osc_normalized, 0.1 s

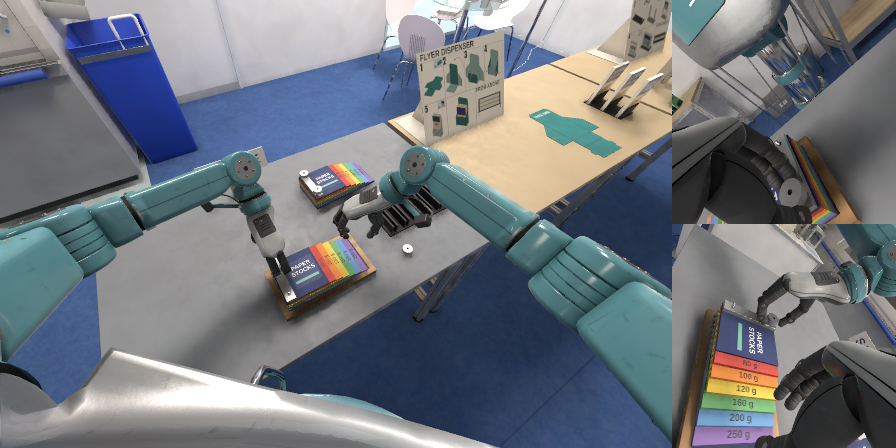R 479 45 117, 0 0 -100, -13 99 0, 39, tips 15 20 124, 21 74 126, 4 74 125. L 384 222 80, 0 0 -100, 69 73 0, 28, tips 16 -25 124, 22 -68 125, 4 -69 125. Base. Camera 105 16 637, 60 13 -79, 21 -98 0

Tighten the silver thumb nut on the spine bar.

[0.000, 0.000, 0.000, 0.000, 0.000, 0.000, 0.17, 0.000, 0.000, 0.000, 0.000, 0.000, 0.000, 0.000, 0.000, 0.000, -0.004, 0.001, -0.002, 0.004, 0.001, 0.351, 0.39, 0.000, 0.000, 0.000, 0.000, 0.000, 0.000, 0.000, -0.007, 0.000, 0.000, 0.000, 0.000]
